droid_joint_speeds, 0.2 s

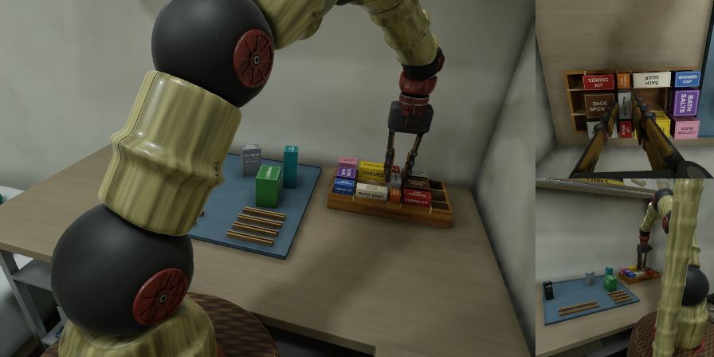R joints 37 34 22 64 0 60 -26, 608 -426 97, 0 0 -100, 18 98 0, 29. Torso joints 143. Base. Camera -209 -159 515, 87 7 -49, 9 -100 1

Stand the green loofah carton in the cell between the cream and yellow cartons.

[-0.01, -0.08, -0.04, 0.01, 0.00, 0.11, 0.01, 0.78, 0.000, 0.000, 0.000, 0.00]
